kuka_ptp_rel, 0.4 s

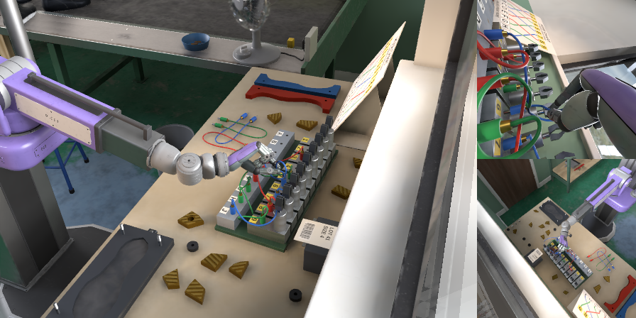R joints 3 78 126 104 -39 -149, 835 88 130, 88 13 -46, 20 78 59, 0, tips 16 43 122, 17 52 120, 6 33 71, -8 28 64, -17 31 56. Torso joints 590. Base. Camera 1186 -884 962, -34 72 -61, 92 40 -4

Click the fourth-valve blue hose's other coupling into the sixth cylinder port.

PTP_REL {A1 0.50, A2 -0.73, A3 -4.0, A4 1.82, A5 -0.94, A6 -1.68}
